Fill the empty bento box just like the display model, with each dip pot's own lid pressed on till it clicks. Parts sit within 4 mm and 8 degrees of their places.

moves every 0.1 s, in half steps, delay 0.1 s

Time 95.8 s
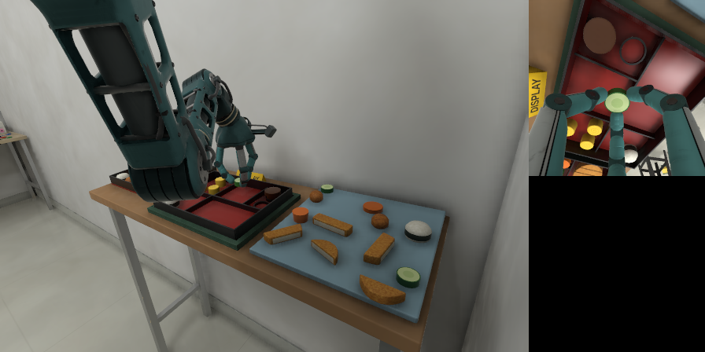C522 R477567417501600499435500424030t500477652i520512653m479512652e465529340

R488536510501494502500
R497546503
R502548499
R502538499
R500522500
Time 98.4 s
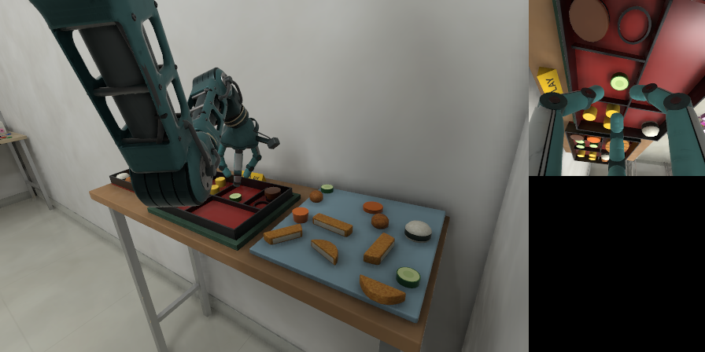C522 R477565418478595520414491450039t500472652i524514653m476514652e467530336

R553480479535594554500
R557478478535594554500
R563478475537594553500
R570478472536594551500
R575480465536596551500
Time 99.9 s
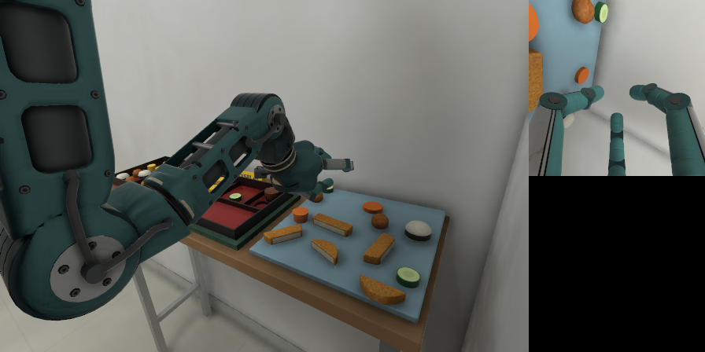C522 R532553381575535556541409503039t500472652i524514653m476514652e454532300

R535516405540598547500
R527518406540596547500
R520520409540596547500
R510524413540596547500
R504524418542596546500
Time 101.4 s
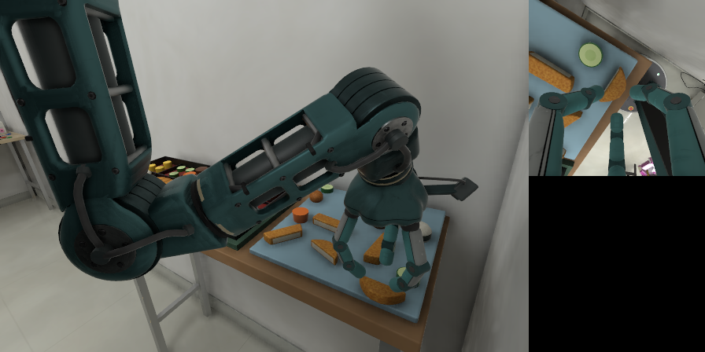C522 R535570328501600499438500422039t500472652i524514653m476514652e461534312

R500500500500500500500
hold
R500500500
R500512500500502500500
R498530501500504500500
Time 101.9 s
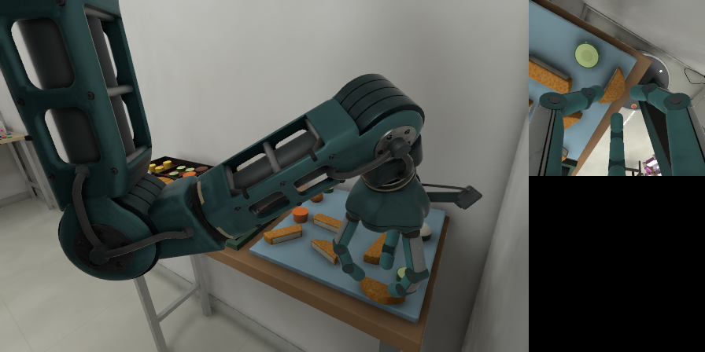C522 R535571328500600500436500423039t500472652i524514653m476514652e461534312

R498538501500504500500
R500534500
R500520500
R500508500
hold
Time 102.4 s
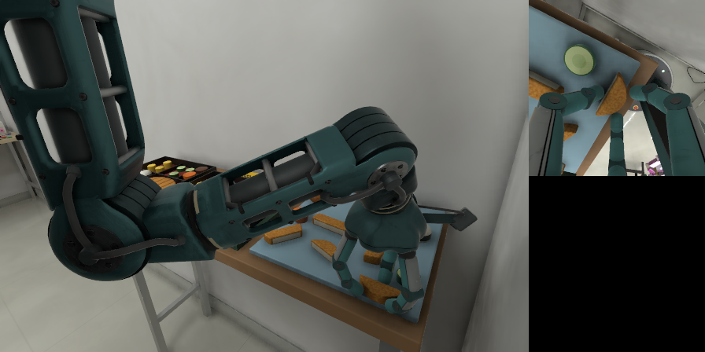C522 R534578328500600500435500424039t500472652i524514653m476514652e458533312

hold
Rt500505500i495497500m503498501
hold
Rt500505500i495497500m504498500
Rt500505500i496498500m505497500
Rt500503499i496498498m504498498
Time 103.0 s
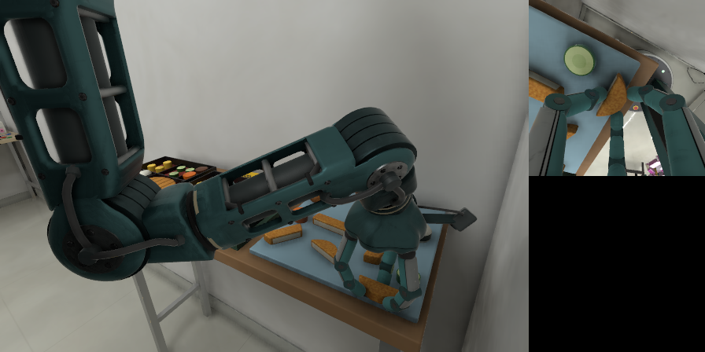C522 R534578328500600500435500424030t500477653i520512653m479512653e458533312

Rt500504498i493496497m506497497
Rt500503498i495497497m504498498
Ri496498498m503498499
hold
hold
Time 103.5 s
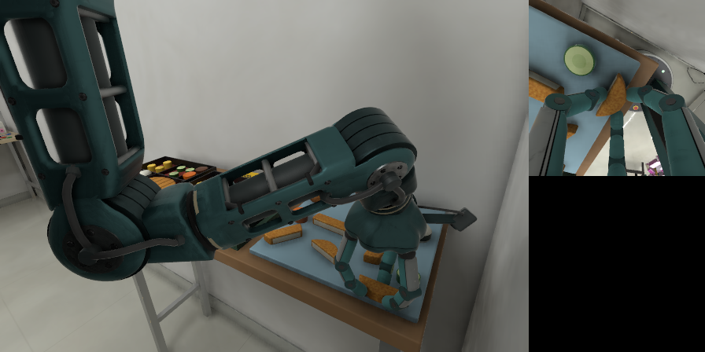C522 R534578328500600500435500424028t500477652i519511652m480511652e458533312

R500472500
R500444500
R498440504500498500500
R491454511500492500500
R474466528500480500500
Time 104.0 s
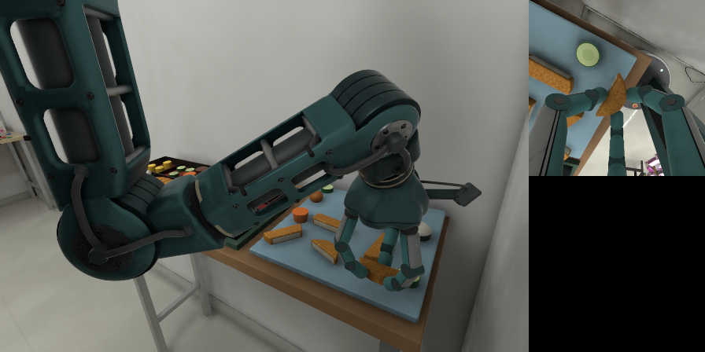C522 R534569329500600500436500424028t500477652i519511652m480511652e460534312

R456472548500464500500
R436478567500448500500
R422484582500436500500
R418492588501430502500i496497498m503497498
R417496591501430502500t500504498i496496498m504497498
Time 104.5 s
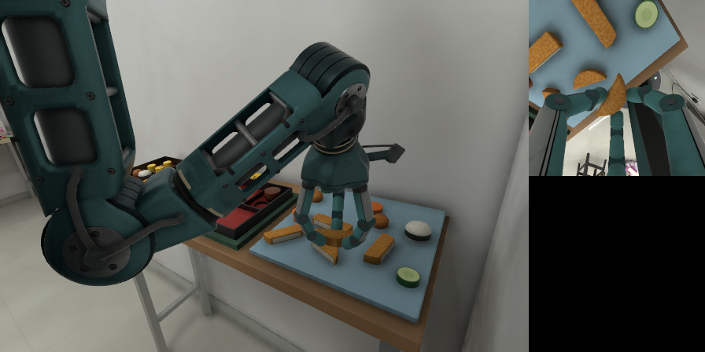C522 R520563344501600500472500404028t500477652i519511652m480511652e458533310

R417500591501430502500i496496498m504497498
R415502591500428503500i496496498m503497498
R415504591501428502500i496496498m503497499
R415508591501430502500
R417512591501430502500i496496498m503497499
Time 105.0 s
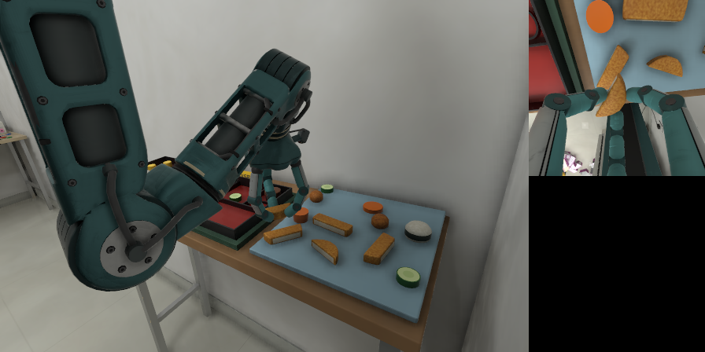C522 R498563367501600499534499406028t500477652i519511652m480511652e461534309

R419516590501432502500i496496498m503497499
R430518578503440503500i496496498m503497498
R444520561501454504500i496496498m503497498
R466524540500470503500i496496498m503497498
R483532520501484502500i496496498m503497499
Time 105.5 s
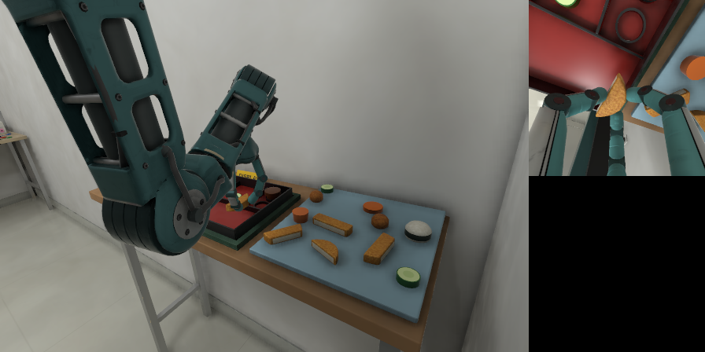C522 R480567386500600499576499435028t500477652i519511652m480511652e467533318

R494542508i496496498m503497499
R498550501i496496498m503497499
R500542500i496496498m503497499
R502530499i496496498m503497499
R500516500i496496498m503497499
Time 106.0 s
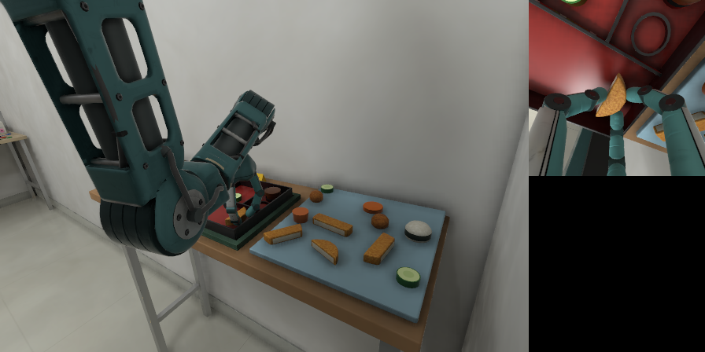C522 R479578388500600500579500438028t500477652i519511652m480511652e467533318

Ri496496498m503497498
Ri496496498m503497498
Rt500505499i496496498m503497499
Rt500503499i497497499m502498499
Rt500501500i499499500m501499500
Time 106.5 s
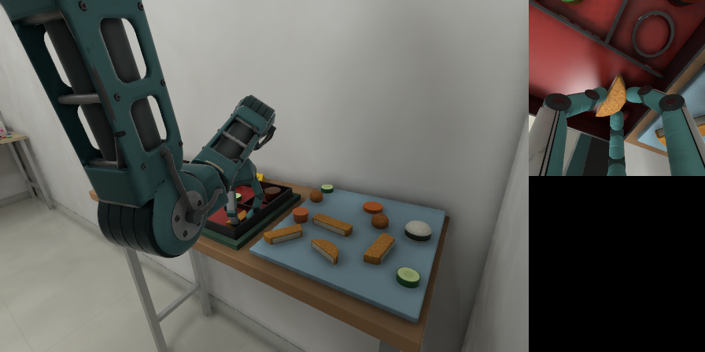C522 R479579388500600500579500438028t500477652i519511652m480511652e467533318

Rt500499500i501500500m499500500
Rt500499500i501501500
Rt500498500i502501500m498501500
Rt500497500i502501500m498501500
Rm498501500
Ri503502500m498501500
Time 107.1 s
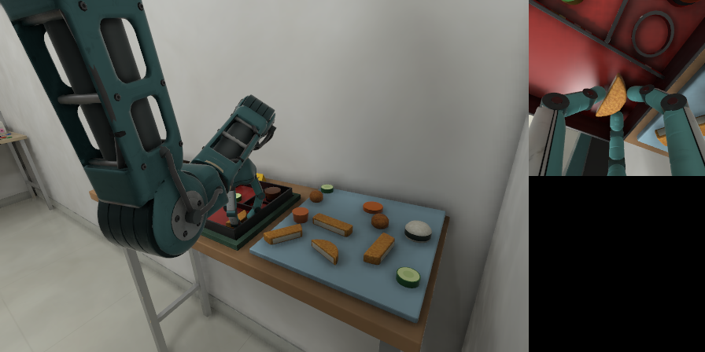C522 R479579388500600500579500438034t500474652i521512653m478513652e467533318

hold
hold
R500494500t500499500
R500470500
R502446499
R506444498500502500500
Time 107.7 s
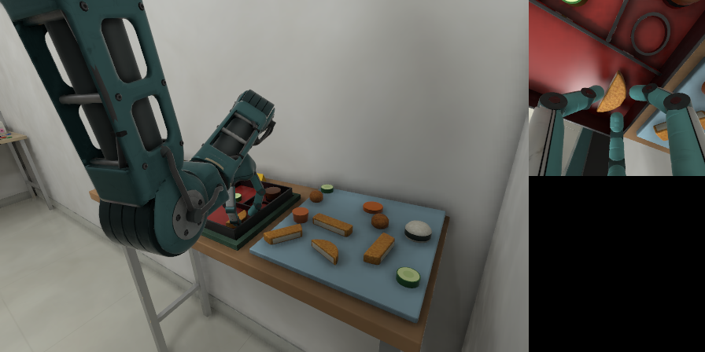C522 R479575388500600500579500438038t500472652i524514653m477514652e467533318

R512454492500508500500
R529468478500522500500
R549480459500536500500
R574494439500552500500
R587504429499560498500
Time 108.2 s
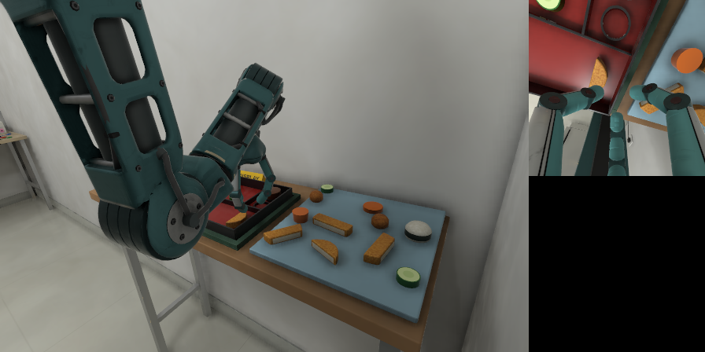C522 R489566380500600501561501421039t500472652i524514653m477514652e466534315

R581512434499556498500
R564516448499546498500
R541520468499530498500
R523522483499516498500
R509516495
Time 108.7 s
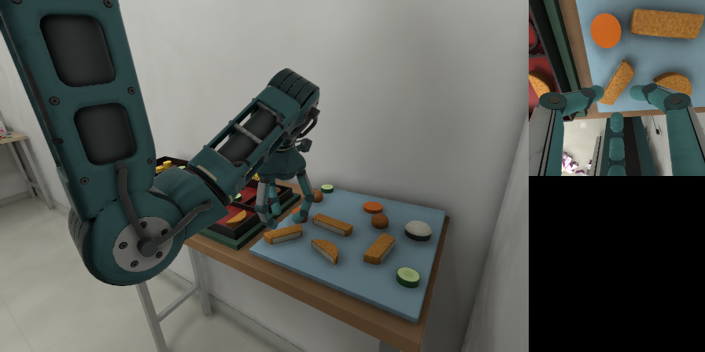C522 R503570369500600500530500405039t500472652i524514653m477514652e462534310

hold
hold
hold
R498518501500502500500t500497500i503502500m497502500
R500536503500504500500
R500538500i502501500
